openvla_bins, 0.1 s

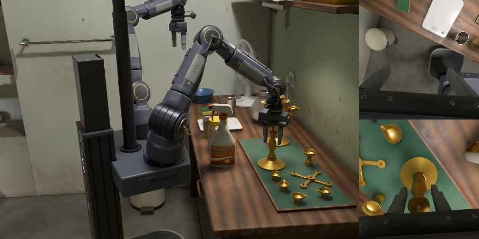R 373 84 1514, 3 94 34, -86 -14 48, 46. L -3 -375 1921, 3 94 34, 39 30 -87, 110. Base. Camera 727, -3 -94 -34

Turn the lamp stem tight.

127 127 128 126 86 113 106 128 128 128 128 128 128 255 128 128 128
